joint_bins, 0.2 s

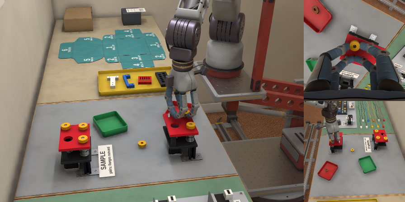R joints -57 29 99 0 52 -55, 604 470 921, -1 -1 -100, -39 92 0, 20, tips 18 -17 146, 18 19 147, -18 6 143, -18 -6 143. Torso joints 342. Camera 839 1392 1502, -14 -86 -50, -99 16 0

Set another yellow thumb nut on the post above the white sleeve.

129 128 129 128 129 174 13 128 118 131 128 142 133 128 134 130 128 122 130 128
